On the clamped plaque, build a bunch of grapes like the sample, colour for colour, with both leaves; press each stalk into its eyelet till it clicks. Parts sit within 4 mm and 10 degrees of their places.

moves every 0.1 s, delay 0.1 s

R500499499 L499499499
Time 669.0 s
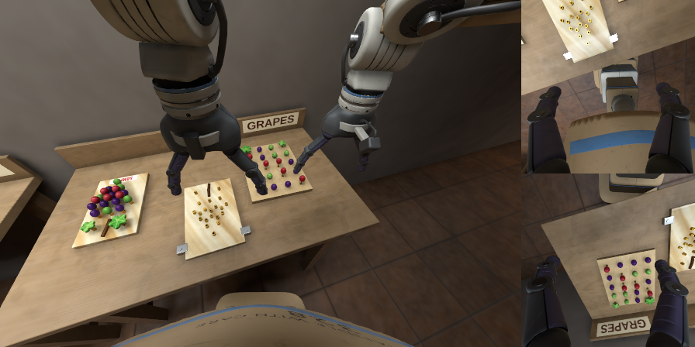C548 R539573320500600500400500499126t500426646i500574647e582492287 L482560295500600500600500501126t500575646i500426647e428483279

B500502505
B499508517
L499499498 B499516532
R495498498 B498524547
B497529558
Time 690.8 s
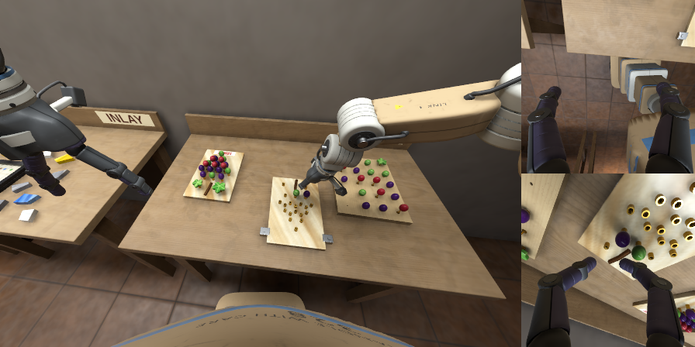C548 R545617345498593538414518452031t500476646i500523647e588527302 L431560294500600500600500501126t500575646i500426647e388486260

R548498517t500499500i500501500
R548499516500499500500i500501500
R547499516e525500487
R544499515501499500500
R538499513
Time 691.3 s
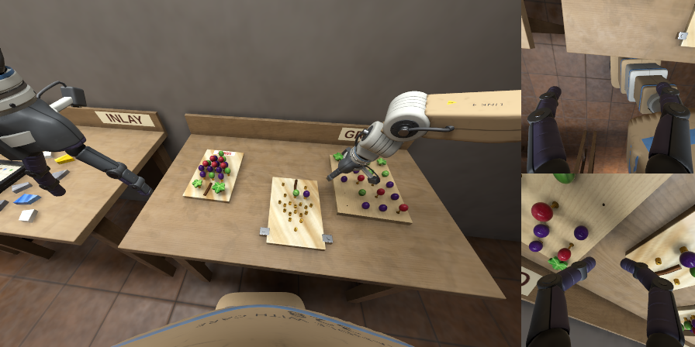C548 R570617355497593537415518450033t500475646i500525647e605528295 L431560294500600500600500501126t500575646i500426647e387486260

R528503509
R520505506
R510503503
hold
hold
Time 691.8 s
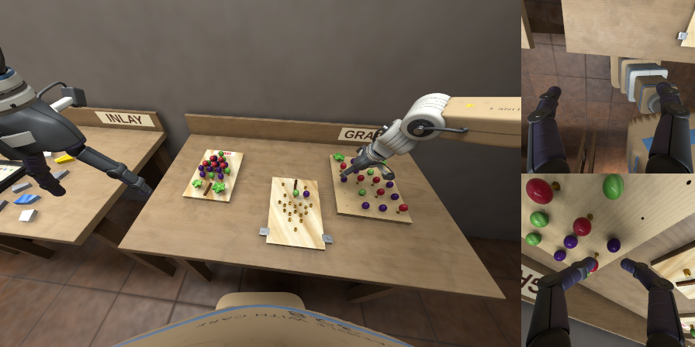C548 R581619359497593538415518450034t500475646i500525647e611529292 L431560294500600500600500501126t500575646i500426647e387486260

hold
hold
hold
R498499499
hold
hold
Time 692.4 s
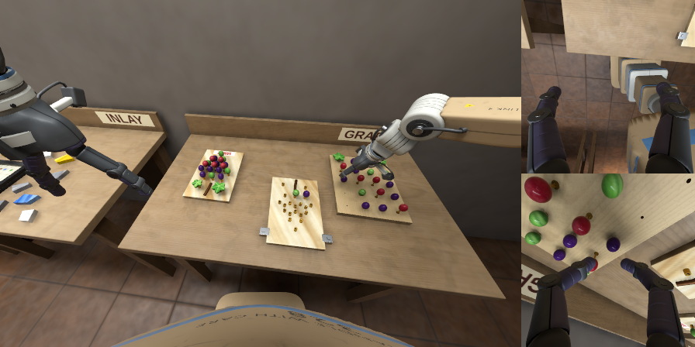C548 R581619359497592538415518450034t500475646i500525647e611530292 L431560294500600500600500501126t500575646i500426647e387486260

hold
R500512498500500501500
R500524499
R500522499
R500513499t500504500i500495500
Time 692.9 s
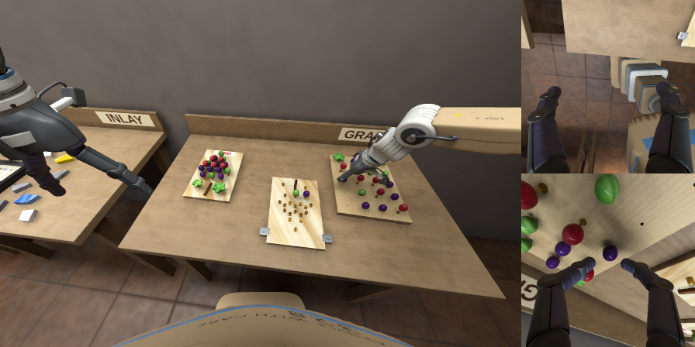C548 R581626359497593538415517450034t500475646i500525647e610533293 L431560294500600500600500501126t500575646i500426647e387486260

R500507498
Rt500504500i500495500
R500500499t500504500i500495500
R500499499t500504500i500495500
Rt500504500i500495500
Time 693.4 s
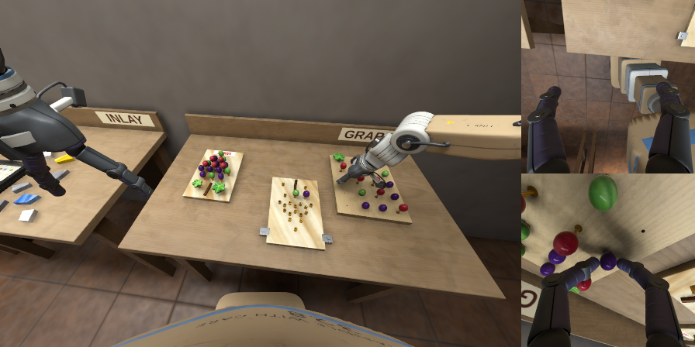C548 R581629359497592538415517450022t500480646i500519647e610536293 L431560294500600500600500501126t500575646i500426647e387486260

Rt500502500i500496499
R500497499t500506498i500489496
R500494499t500511495i500482492
R500488499t500513494i500481491
R500482498t500513495i500480492
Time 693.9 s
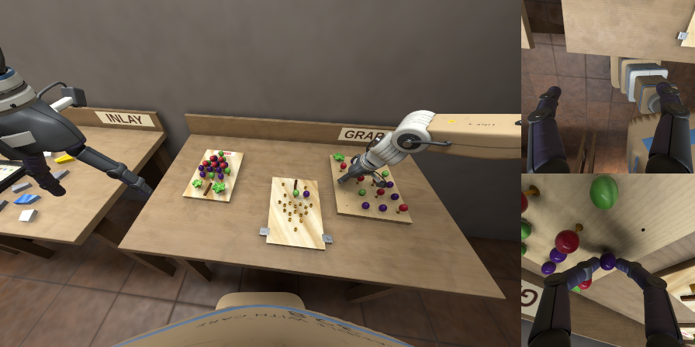C548 R581628359497593538415517450017t500482646i500516646e610535293 L431560294500600500600500501126t500575646i500426647e387486260

R497471498i500481492e499483499
R492463496e497477499
R476468492e489479504
R461479488500501500500e481488510
R452490486e475495514
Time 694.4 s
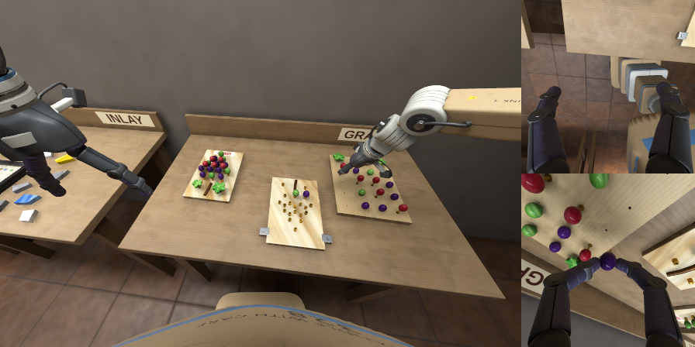C548 R574614357497592538415517451017t500482645i500516646e609526292 L431560294500600500600500501126t500575646i500426647e387486260

R450497485e470498516
R450499484499501500500e466498516
R449499484
R450499484
R451498484
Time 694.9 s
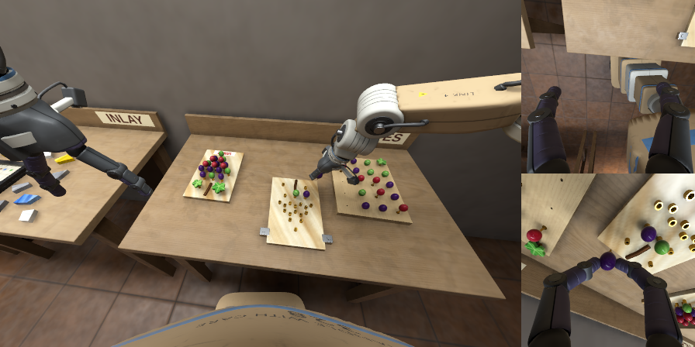C548 R548613349498593538414517452017t500482645i500516646e594524300 L431560294500600500600500501126t500575646i500426647e388486260

R450499484500501500500
R453502485
R461511487e462507505
R476519492
R489520496
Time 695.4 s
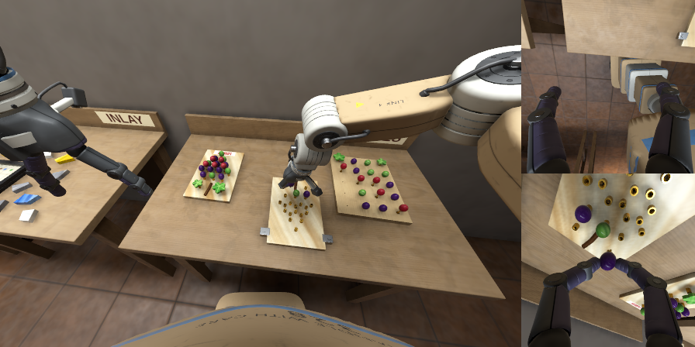C548 R524616342498593538414518453017t500482645i500516646e573526304 L431560294500600500600500501126t500575646i500426647e388486260

R498516498
R501509498
hold
hold
R501498499
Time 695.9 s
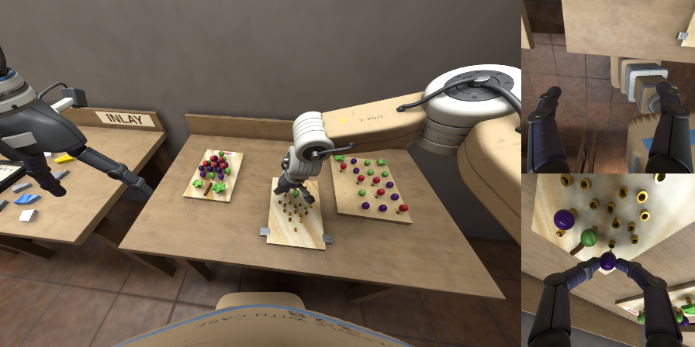C548 R522623342498593538414517453017t500482645i500516646e569531305 L431560294500600500600500501126t500575646i500426647e388486260

hold
hold
R502499499
R503499499
hold
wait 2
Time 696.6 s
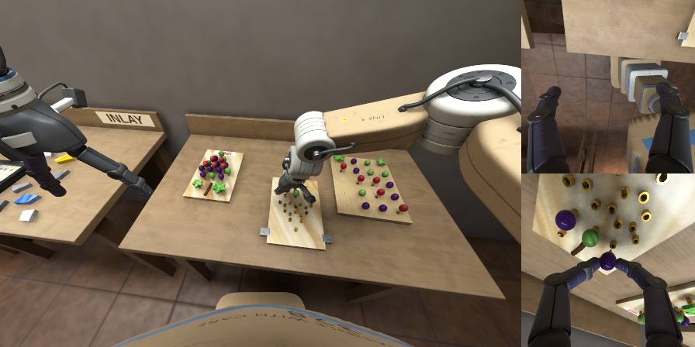C548 R522623342498593538414517453017t500482645i500516646e569531305 L431560294500600500600500501126t500575646i500426647e388486260

R500502499t500516494i500477490
R500505499t500522490i500469484
R500507499t500523489i500467482
R501508499
R501509499
R501510498
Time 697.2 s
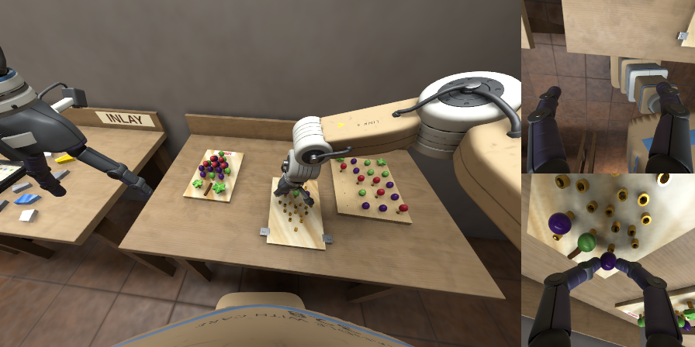C548 R522626342498593538414517453016t500483645i500516646e569533305 L431560294500600500600500501126t500575646i500426647e388486260

R501508498
R502509498
hold
R502506498
R502501498
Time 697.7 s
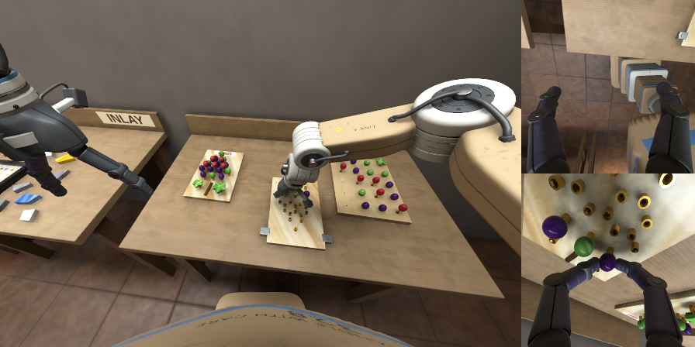C548 R522628343498592538414518453016t500483645i500515645e569535306 L431560295500600500600500501126t500575646i500426647e388487261

R502495499
R501495499
hold
R501496498
hold
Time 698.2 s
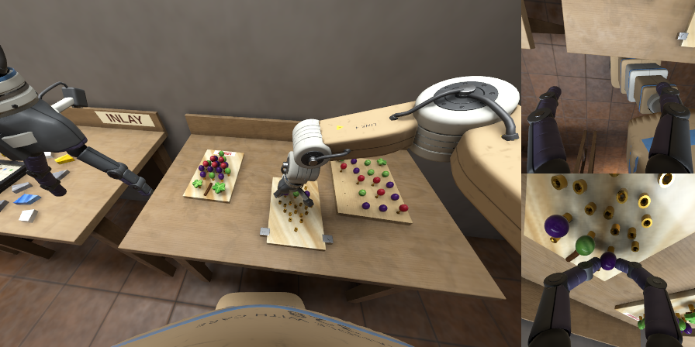C548 R522627342498593537414517453016t500483645i500516646e569534305 L431560294500600500600500501126t500575646i500426647e388486260

Rt500517493i500474487
Rt500506498i500490497
Rt500499500i500501500
Rt500497500i500503500
Rt500496499i500504499
Rt500497500
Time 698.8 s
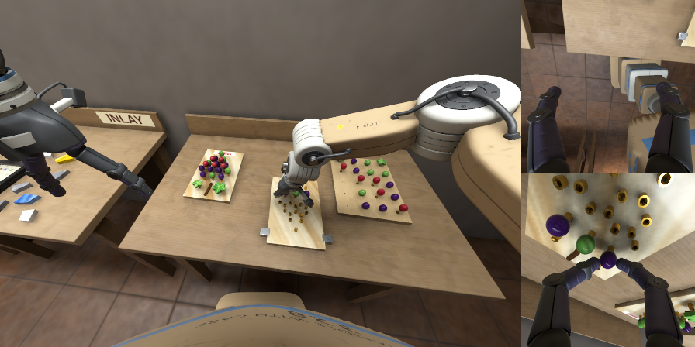C548 R522626342498593538414517453021t500481645i500518647e569534305 L431560294500600500600500501126t500575646i500426647e388486260

R501499499i500503500
Rt500498501i500503501
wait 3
R500497499
R501495499
R502488498
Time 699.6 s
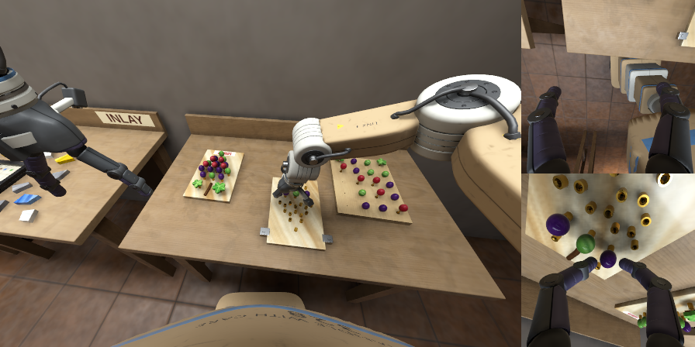C548 R522626342498593538414517453029t500477646i500523647e569534305 L431560294500600500600500501126t500575646i500426647e388486260

R506481497
R521479495
R536482493t500499500i500501500e533484496
R548489491e542488493
R552496489500499500500t500499500i500501500
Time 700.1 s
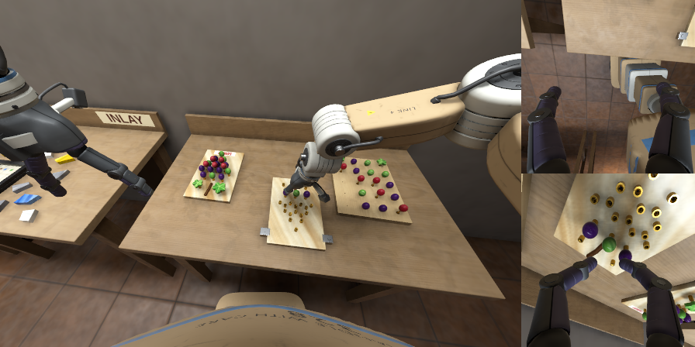C548 R530618340498592538414517453029t500477646i500523647e578528304 L432560294500600500600500501126t500575646i500426647e388486260

R554499489t500499500
R554499489t500499500i500501500
R553499489t500499500
R553499489500499500500t500499500i500501500e548501472
R554499489e545500468
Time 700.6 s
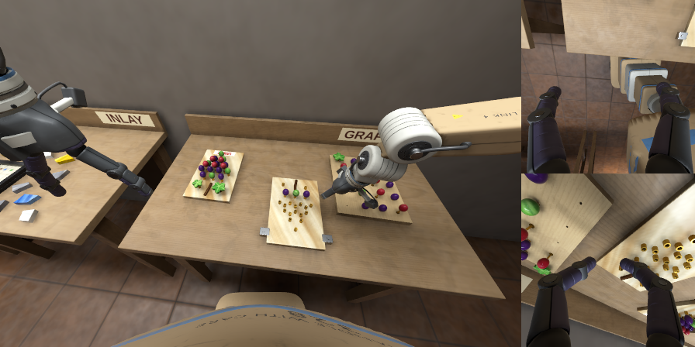C548 R561617335497592538414517452032t500475646i500524647e605527295 L431560294500600500600500501126t500575646i500426647e388486260

R552499489e542504465
R548499490
R544500491500499499500
R533503493
R522506495
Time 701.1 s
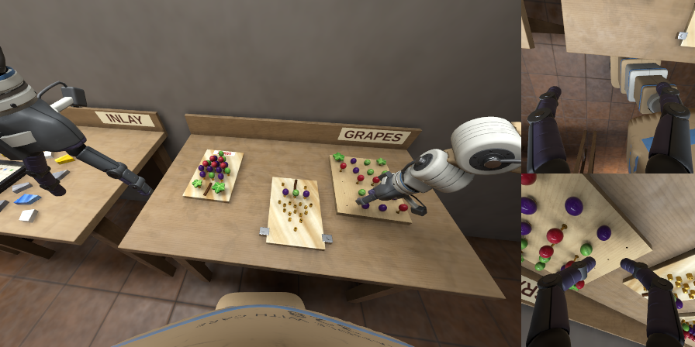C548 R587618330497592538415517450033t500475646i500525647e627529276 L431560295500600500600500501126t500575646i500426647e387486260

R511504497
hold
hold
hold
hold
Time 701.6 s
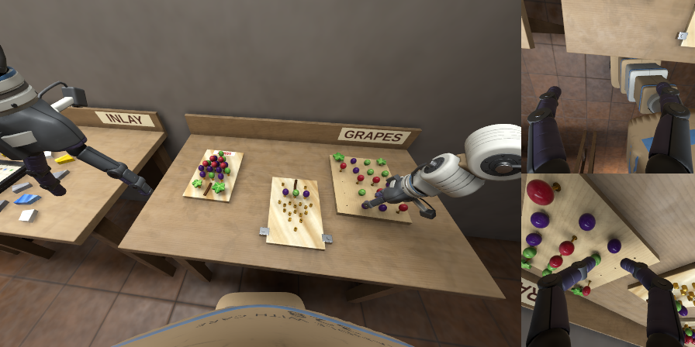C548 R591619329497592538415518450033t500475646i500525647e631531271 L431560295500600500600500501126t500575646i500426647e387486261

hold
R497498499
hold
hold
hold
R499512499
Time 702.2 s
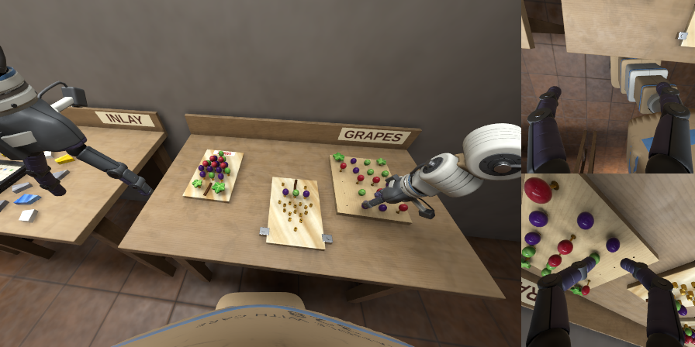C548 R590619329497592538415518450033t500475646i500525647e631531272 L431560295500600500600500501126t500575646i500426647e387486260

R499524499
R499522500
R500513499t500505500i500494500e500512501
R500507498
R500502499t500505500i500494500
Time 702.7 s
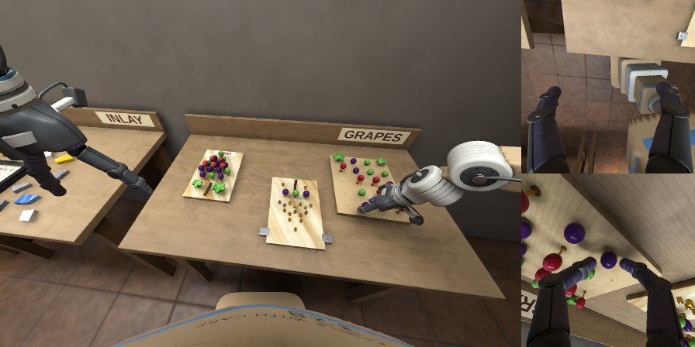C548 R590629329497593538415518450028t500477646i500522647e630536273 L431560295500600500600500501126t500575646i500426647e387486260

R499500499t500505500i500494500
R499499499t500505500i500494500
Rt500501500i500497499
Rt500505498i500491496
R499497499t500511496i500484493
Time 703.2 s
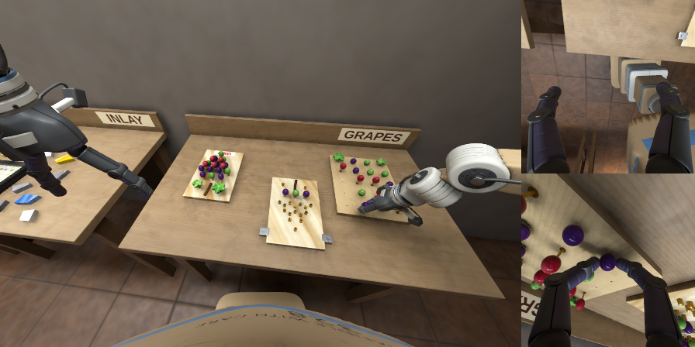C548 R590630329497592538415518450020t500481647i500517647e630537273 L431560295500600500600500501126t500575646i500426647e387486261

R499494499t500514494i500480491
R500489499i500481492
R500483499i500480492
R498472499
R493464499499501500500
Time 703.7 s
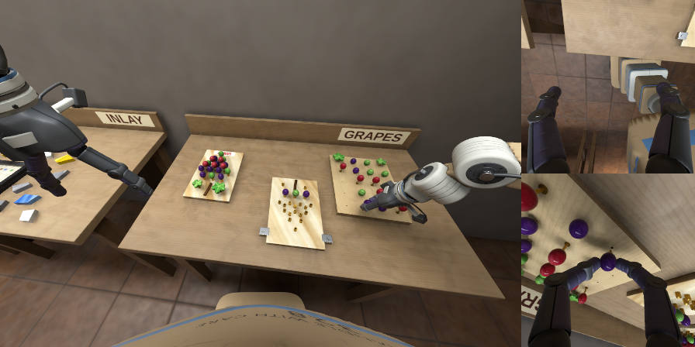C548 R590624329497592538415518450017t500483646i500516647e630535273 L431560295500600500600500501126t500575646i500426647e387486261

R479469500
R463479501500501500500e477482527 L499499499
R453488502
R450494502500501500500
R450498501
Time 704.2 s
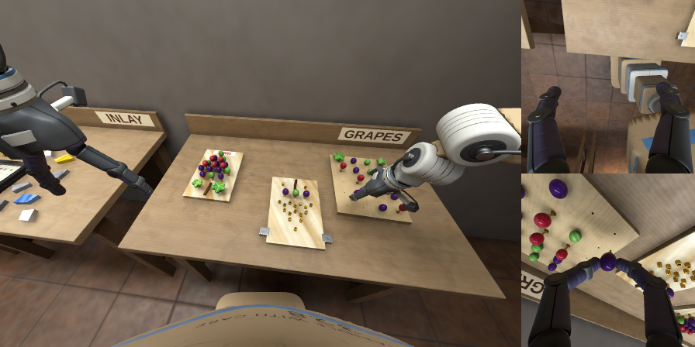C548 R574612330497592538414518451017t500483646i500516647e622526281 L431560295500600500600500501126t500575646i500426647e388486260

R449499501500501500500
R451499501
R452502501e452498525
R463511500500501501500
R477519500
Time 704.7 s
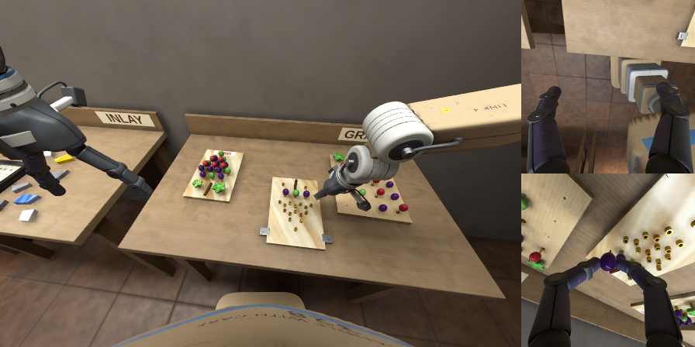C548 R550613331498593538414518452017t500483646i500516647e598524298 L431560294500600500600500501126t500575646i500426647e388486260

R489521499
R497516499
R501508499
hold
hold
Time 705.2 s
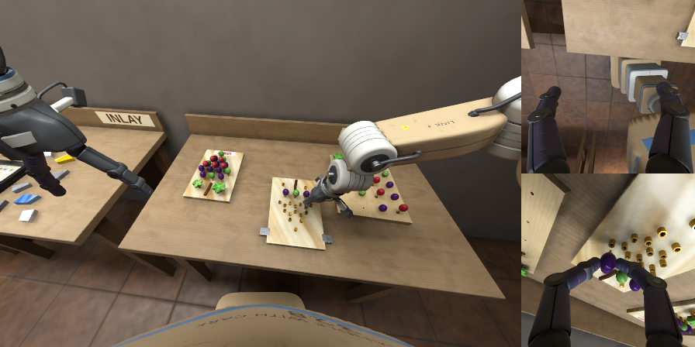C548 R544622331498593538413517453017t500483646i500516647e591531302 L431560294500600500600500501126t500575646i500426647e388486260

hold
hold
hold
R502499499
hold
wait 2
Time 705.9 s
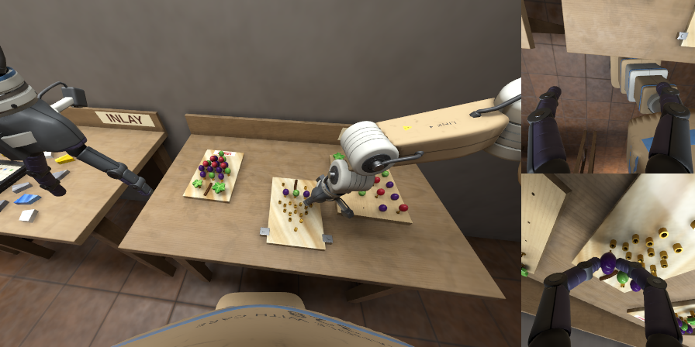C548 R544622331498593538413517453017t500483646i500516647e592531302 L431560294500600500600500501126t500575646i500426647e388486260

R500502498499500501500t500519492i500471486
R501505498499500502500t500522490i500467482
R501508498t500523489i500466481
R501509499
R500509499
R500509498
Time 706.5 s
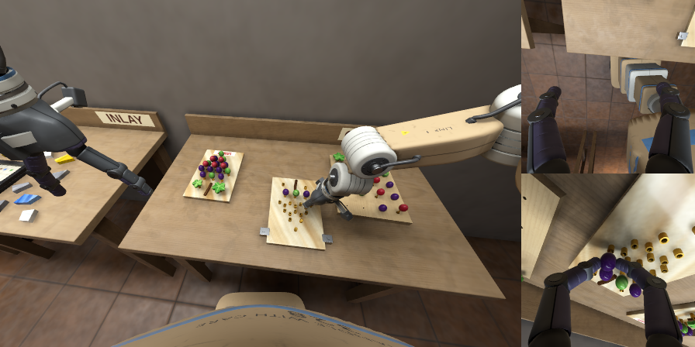C548 R544626331496593537413515453016t500483645i500516646e593534301 L431560294500600500600500501126t500575646i500426647e388486260

R501508498
R501509498
hold
R502506498
R502500498
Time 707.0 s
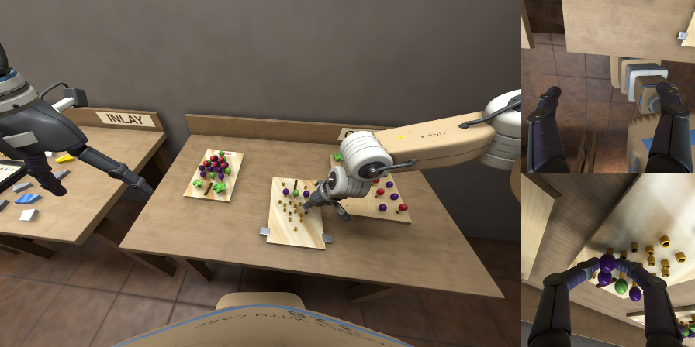C548 R544628332496592538413515453016t500482645i500515645e593536302 L431560295500600500600500501126t500575646i500426647e388486261

R501495499
R501495499
hold
hold
hold
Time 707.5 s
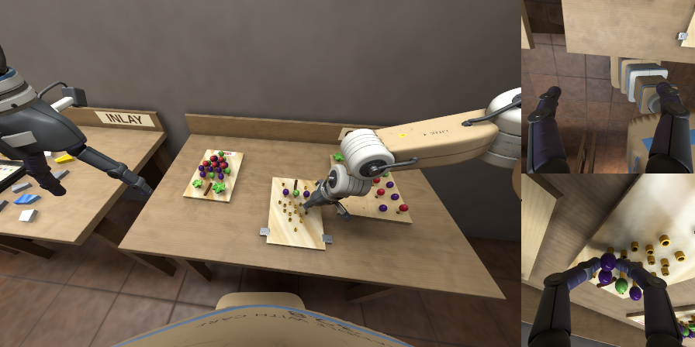C548 R544627331496593537413515453016t500483645i500516646e593535301 L431560294500600500600500501126t500575646i500426647e388486260

Rt500517493i500473487
Rt500506498i500490497
Rt500499500i500501500
Rt500497500i500503500
Rt500495499i500504499
Rt500496500
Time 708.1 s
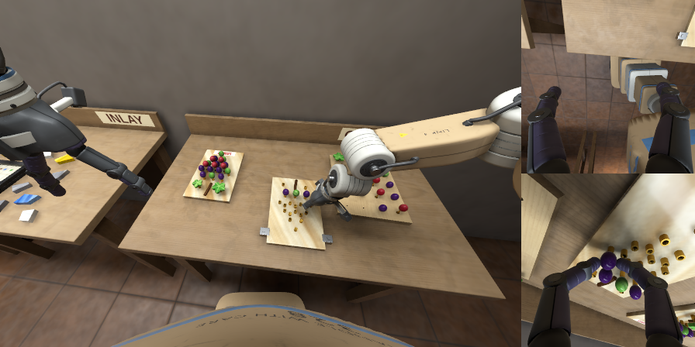C548 R544627331496593537413515453021t500481646i500518647e593534302 L431560294500600500600500501126t500575646i500426647e388486260

Rt500498500i500503500
hold
Rt500499500i500502500
R500498498t500499501
Ri500501500
R500497499
R500495499
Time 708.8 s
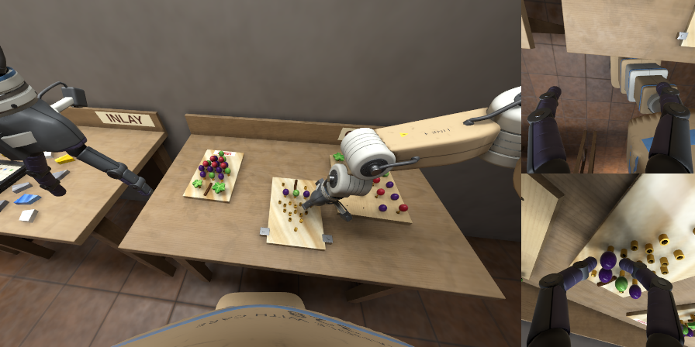C548 R544626331496593537413515453030t500477646i500523646e593534302 L431560294500600500600500501126t500575646i500426647e388486260

R501488499
R506481498e504484497
R521479497
R537482496t500499500i500501500
R550489495500499500500
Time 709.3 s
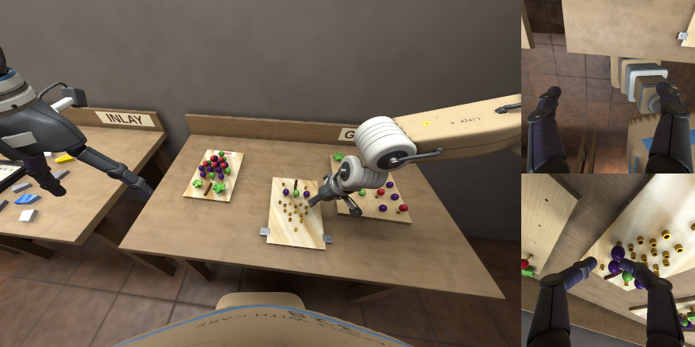C548 R550619331496593537413515453030t500477646i500523646e597529299 L431560294500600500600500501126t500575646i500426647e388486260

R555496495500499499500
R555499495500499499500t500499500i500501500
R556499495500499499500t500499500i500501500
R555499495501499499500i500501500e539505458
R555499495501499499500
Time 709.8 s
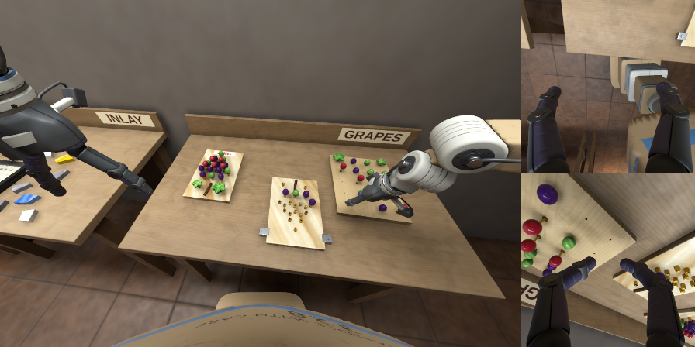C548 R579617329496593537414516451033t500475646i500524647e623530282 L431560294500600500600500501126t500575646i500426647e387486260

R552499496500499499500
R545500496
R534503497
R522505498
R511504498
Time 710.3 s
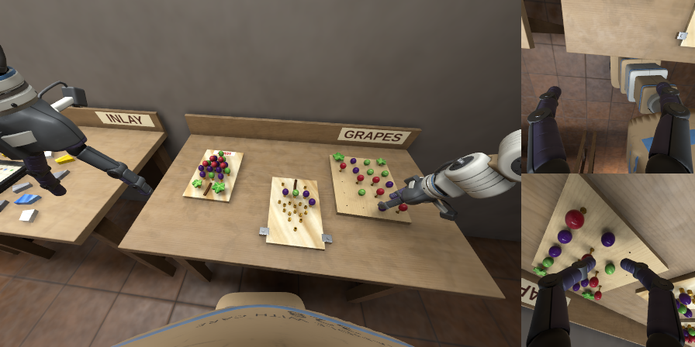C548 R603619327496593537415517450033t500475646i500525647e636534262 L431560295500600500600500501126t500575646i500426647e387486261

hold
hold
hold
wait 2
R497498499
hold
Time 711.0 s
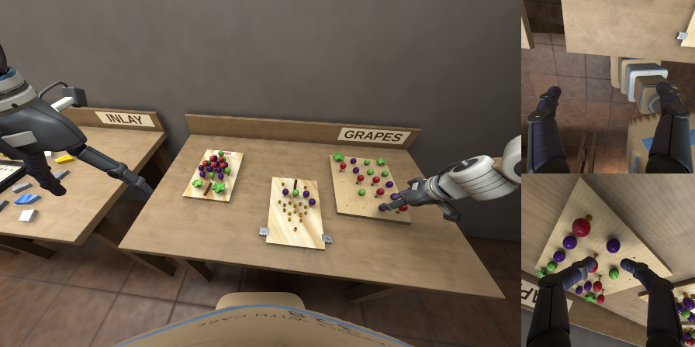C548 R604620327497593537415517450033t500475646i500525647e637535260 L431560295500600500600500501126t500575646i500426647e387486261

hold
hold
R499512499
R499524499
R500522500
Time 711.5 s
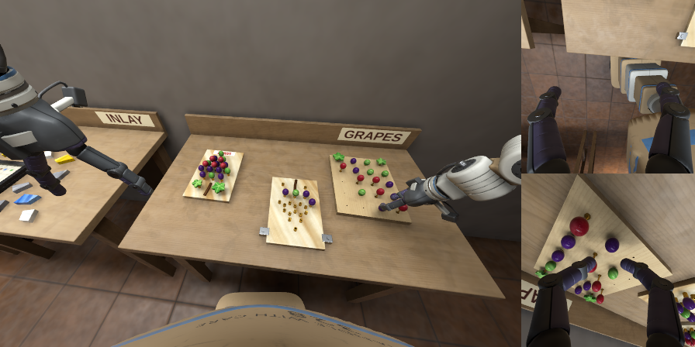C548 R604622327497593537415517450033t500475646i500525647e637535261 L431560295500600500600500501126t500575646i500426647e387486261

R500513499t500506500i500495500
R500506499501500500500
R499502499t500506500i500495500
Rt500506500i500495500
Rt500506500i500495500
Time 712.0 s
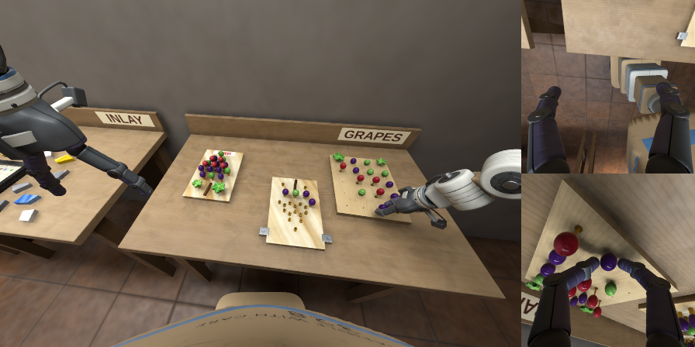C548 R604629327497593538415517450023t500481646i500520647e636538263 L431560295500600500600500501126t500575646i500426647e387486261

Rt500503499i500496499
Rt500507497i500489496
R499497499t500511494i500482492
R500494499t500513494i500480491
R500488499t500513495i500480492
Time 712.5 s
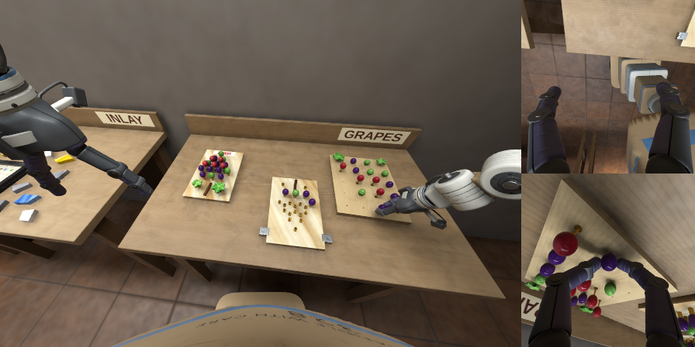C548 R604629327497593538415517450018t500484646i500519647e636538263 L431560295500600500600500501126t500575646i500426647e387486261

R499482499e500492500
R497472499e500488498
R492464499e499485500
R477469501
R462478503
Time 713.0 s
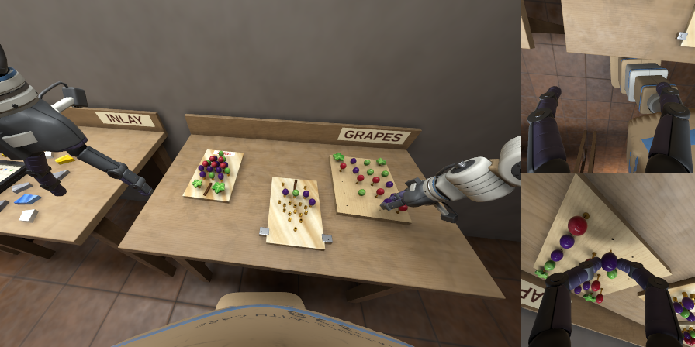C548 R603618327496592538415517450017t500484646i500518646e636534261 L431560295500600500600500501126t500575646i500426647e387486261

R453490503
R450496503500501500500
R448498503500501500500
R449498502e460490542
R449498502e456490539
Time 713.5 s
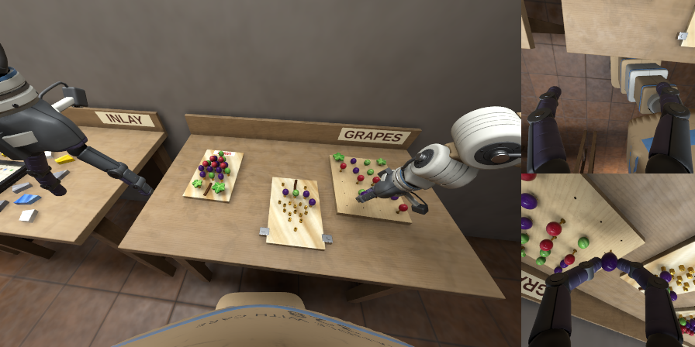C548 R579613329497592538414518451017t500484646i500518646e624528279 L431560295500600500600500501126t500575646i500426647e388486261

R449498503500501500500e455491535
R450499503
R449499502
R449499502500501501500
R453501502
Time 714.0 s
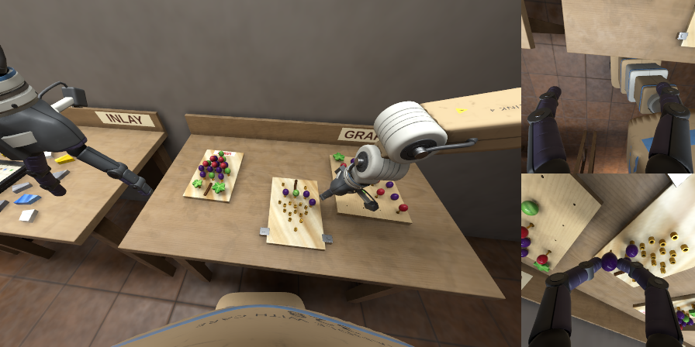C548 R554613331498593538414518452017t500484646i500518646e600524297 L431560294500600500600500501126t500575646i500426647e388486260

R463510502
R475519501
R488521500
R498516499
R501508498e498505501
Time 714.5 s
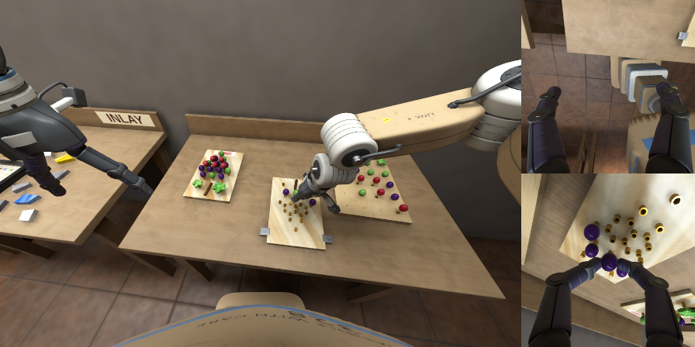C548 R535620332498593537413517453017t500484646i500518646e582529304 L431560294500600500600500501126t500575646i500426647e388486260

R501502499e499499500
Re499498500
hold
hold
hold
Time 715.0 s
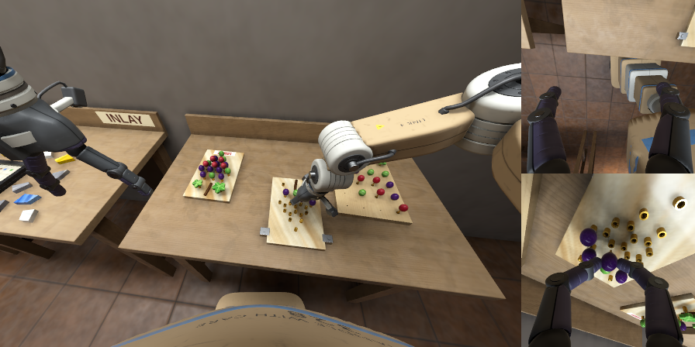C548 R534622332498593538414517453017t500484646i500518646e582530304 L431560294500600500600500501126t500575646i500426647e388486260

hold
R502498498
R503499498
R502499499
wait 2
R502502499499500503500
